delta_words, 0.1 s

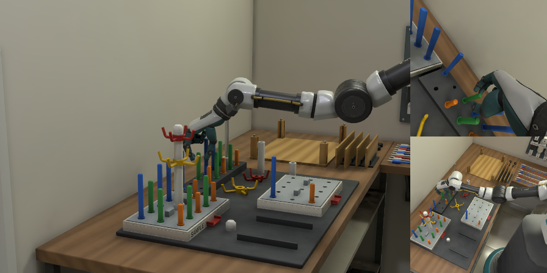R -16 436 1688, -5 99 11, -100 -6 7, 24, tips 15 27 124, 24 66 126, 6 67 125, -10 40 66, -21 39 59. Base. Camera 541, 0 22 98, 100 0 0

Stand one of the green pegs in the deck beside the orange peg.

R right 0 close 8t499503500i500494500m500497500r500500500l500501499 B500500500
